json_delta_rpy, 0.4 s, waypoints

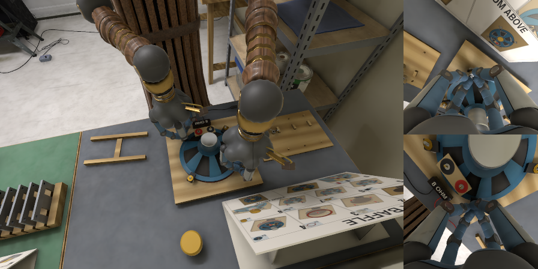R 464 -114 63, 2 10 -100, 1 -100 -10, 3, tips 0 -14 178, 15 -6 179, 15 8 174, 0 2 172. L 658 18 62, -1 0 -100, 95 -32 -1, 9, tips 0 18 178, 11 -11 176, -6 -11 176, -14 9 175. Base. Camera 860 -174 621, -53 18 -83, 39 92 -4

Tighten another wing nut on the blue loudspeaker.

{"right": {"position": {"x": 1.5, "y": -1.7, "z": -0.7}, "rotation": {"roll": -0.7, "pitch": -1.9, "yaw": 21.4}, "grip": 0.00, "thumb": {"thumb_x": 0.0, "thumb_y": 13.0, "thumb_z": -8.0}, "index": {"index_x": -23.6, "index_y": 4.1, "index_z": -14.3}, "middle": {"middle_x": -12.0, "middle_y": -14.9, "middle_z": -8.8}, "ring": {"ring_x": 7.2, "ring_y": -1.4, "ring_z": -5.9}}, "left": {"position": {"x": -0.1, "y": 0.1, "z": 0.1}, "rotation": {"roll": -0.1, "pitch": -0.4, "yaw": 21.7}, "grip": 0.04, "thumb": {"thumb_x": 0.0, "thumb_y": -1.1, "thumb_z": -1.1}, "index": {"index_x": 2.1, "index_y": 10.2, "index_z": 1.1}, "middle": {"middle_x": 1.1, "middle_y": -0.9, "middle_z": -0.1}, "ring": {"ring_x": -2.4, "ring_y": -12.2, "ring_z": 1.6}}, "base": {"forward": 0.1, "left": 0.0, "turn_left": 0.0}}
